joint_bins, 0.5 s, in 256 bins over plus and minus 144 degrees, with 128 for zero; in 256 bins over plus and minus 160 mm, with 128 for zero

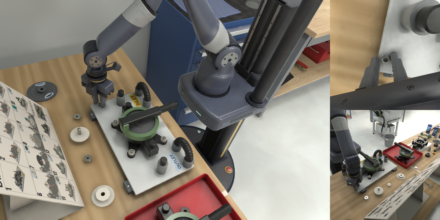R joints 14 46 88 1 46 -44, 510 -112 13, 0 1 -100, -49 87 1, 24. Torso joints 543. Base. Camera 709 546 740, -42 -53 -74, -86 50 13

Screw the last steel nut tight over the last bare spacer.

128 128 128 128 128 128 21 128 128 128 128
